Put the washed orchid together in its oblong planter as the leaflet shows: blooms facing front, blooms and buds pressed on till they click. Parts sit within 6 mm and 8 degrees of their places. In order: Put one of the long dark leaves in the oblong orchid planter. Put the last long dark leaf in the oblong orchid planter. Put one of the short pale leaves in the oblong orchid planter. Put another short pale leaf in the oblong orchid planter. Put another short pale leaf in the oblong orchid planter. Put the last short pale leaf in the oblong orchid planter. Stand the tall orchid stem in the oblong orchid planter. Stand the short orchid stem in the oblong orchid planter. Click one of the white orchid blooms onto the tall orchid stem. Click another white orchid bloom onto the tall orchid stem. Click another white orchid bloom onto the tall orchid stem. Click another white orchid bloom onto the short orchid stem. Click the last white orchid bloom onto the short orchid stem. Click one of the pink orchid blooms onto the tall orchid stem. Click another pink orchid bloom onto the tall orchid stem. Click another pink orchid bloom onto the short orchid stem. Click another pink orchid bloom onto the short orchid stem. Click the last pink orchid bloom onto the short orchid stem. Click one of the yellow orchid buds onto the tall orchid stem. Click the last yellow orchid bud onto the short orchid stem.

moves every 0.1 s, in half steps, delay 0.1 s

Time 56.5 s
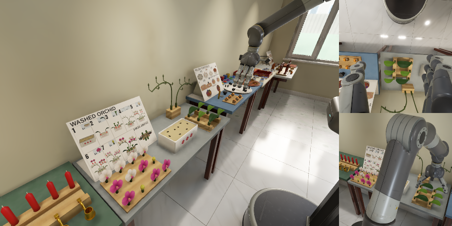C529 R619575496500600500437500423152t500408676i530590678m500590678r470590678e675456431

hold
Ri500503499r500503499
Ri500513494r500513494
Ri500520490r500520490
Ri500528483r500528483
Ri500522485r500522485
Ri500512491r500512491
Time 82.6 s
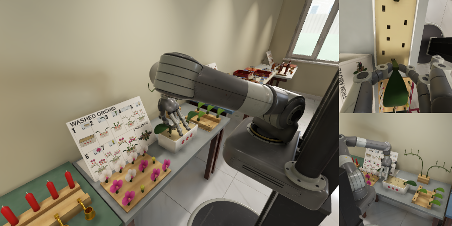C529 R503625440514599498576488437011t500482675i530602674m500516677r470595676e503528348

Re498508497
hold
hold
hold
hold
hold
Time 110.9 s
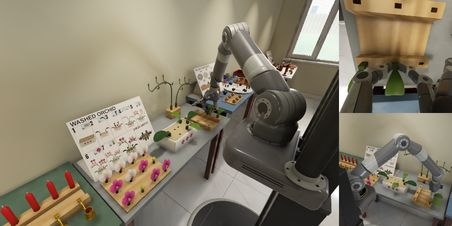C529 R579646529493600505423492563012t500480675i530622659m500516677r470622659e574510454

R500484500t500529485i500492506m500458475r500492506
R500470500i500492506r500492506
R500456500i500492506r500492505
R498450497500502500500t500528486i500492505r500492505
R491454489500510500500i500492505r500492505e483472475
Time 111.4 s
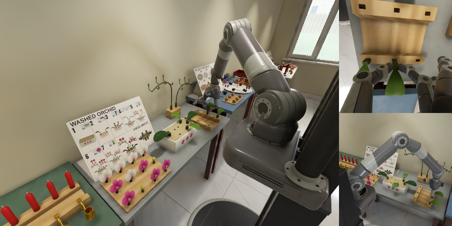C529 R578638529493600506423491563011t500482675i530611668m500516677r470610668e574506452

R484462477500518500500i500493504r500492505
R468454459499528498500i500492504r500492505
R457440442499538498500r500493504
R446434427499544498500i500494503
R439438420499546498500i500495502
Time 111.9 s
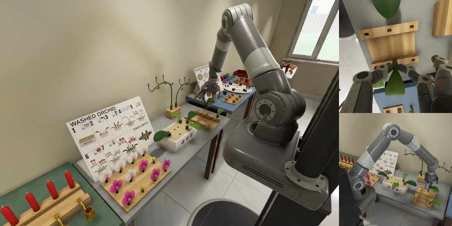C529 R571624518495600508442491581011t500482675i530600674m500516677r470599675e567494440

R437444416499544498500
R436450415497542499500
R434458411497542499500
R430466409497544499500
R429480407497544499500e464478419
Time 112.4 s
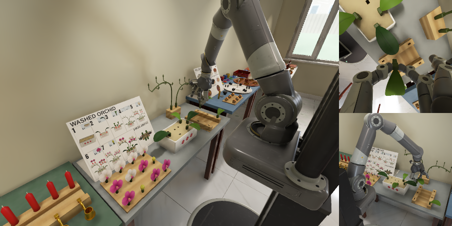C529 R553610495499600509481491598011t500482675i530595676m500516677r470598676e556479415

R428494406497544499500
R426508407497544499500
R429518407497542499500
R432526408498544497500
R435532409498544497500
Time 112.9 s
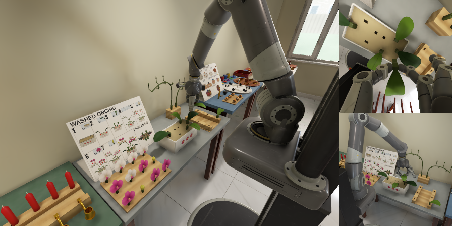C529 R533611469502600508523492597011t500482675i530595676m500516677r470598676e548475394

R440538413497544499500
R449542421497544499500
R461542437499538498500
R472540454499528498500
R486532473498518501500
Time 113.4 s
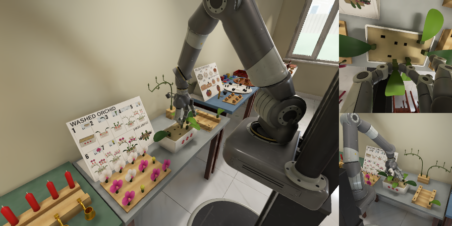C529 R520622448508600505559491580011t500482675i530595676m500516677r470597676e535481380

R496522490
R501510497
R500502500500500500500
R500500500
hold
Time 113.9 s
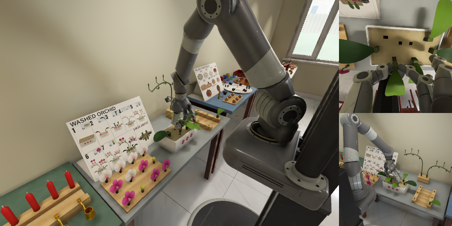C529 R518626445507600504563492577011t500482675i530595676m500516677r470597676e531483379

Ri500508496r500508495
Ri500518490r500517489
Ri500517490r500517489
Ri500517489r500517488
Ri500514489r500513490
Ri500511491r500510492
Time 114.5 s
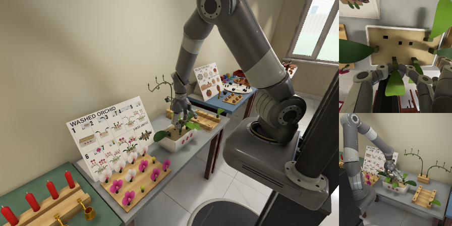C529 R518626445507600504563492577011t500482675i530613666m500516677r470615664e531483379

Ri500508493r500507494
hold
hold
hold
R500502500
R498506501
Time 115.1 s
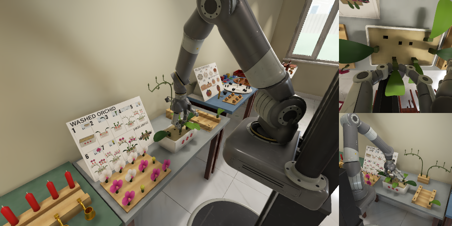C529 R518626445507600504563492577011t500482675i530626656m500516677r470626655e531483379

R497510502
R498510501
R500510500
R500510500
R500510500
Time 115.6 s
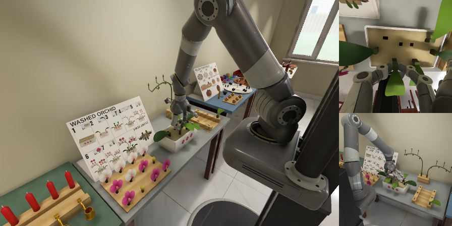C529 R518629445507600504563492577011t500482675i530626655m500516677r470626655e530485380

R500510500
R500510500
R500510500
R500510500501498502500
R502508499
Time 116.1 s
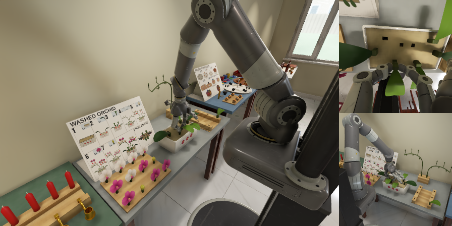C529 R518632445507600504563492577011t500482675i530626655m500516677r470626655e528486381

R502508499499500503500
R500510500
R500510500
R500510500
R500510500
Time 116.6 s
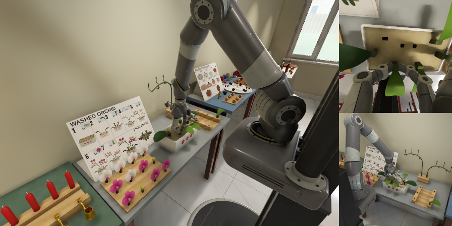C529 R518634445506600504563493577011t500482675i530626655m500516677r470626655e528487384

R500510500
R500508500
hold
hold
R500500500t500515494m500477490
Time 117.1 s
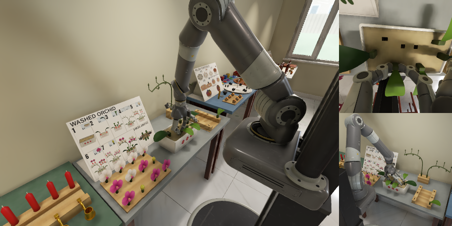C529 R518636445506600504563493577011t500482675i530626655m500516677r470626655e527488385

R500498500t500500501m500499500
Rt500499500m500501500
Rt500498500m500502500
R500500500t500497499m500503499
R500496500t500492500m500508500
R500484500t500491500i500499501m500509500r500499501
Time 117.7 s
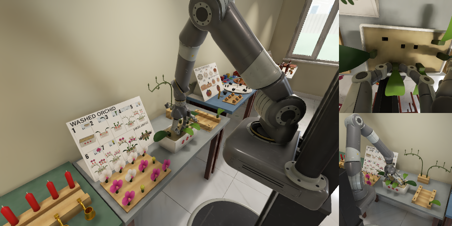C529 R518636445506600504563493577018t500478675i530626655m500520677r470626655e527488384

R500470500t500494501m500506501e511488479
R501460502
R504458507500496500500r500499501
R515464524500490500500t500499500
R527470544503484501500
